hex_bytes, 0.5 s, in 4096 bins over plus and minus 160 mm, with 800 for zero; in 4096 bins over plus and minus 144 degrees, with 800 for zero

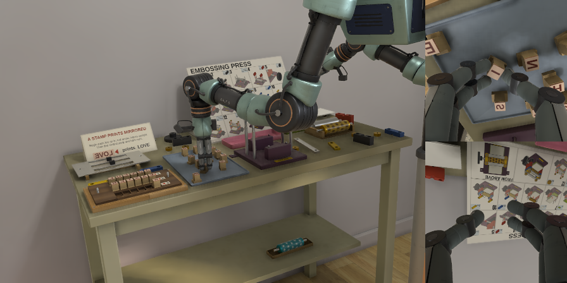R 339 274 1574, -57 58 59, -73 -1 -69, 29, tips 0 -24 146, 12 22 147, -12 22 147. L -54 446 1213, 0 100 0, -8 0 100, 11, tips 0 15 146, 12 -14 147, -12 -13 147. Base. Camera 479, -2 30 95, 100 7 0

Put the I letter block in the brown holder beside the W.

800800800800800800C5880080080080080080080080080082F7D660D801800827FFF8007A37D28008477E18008437DB800800800
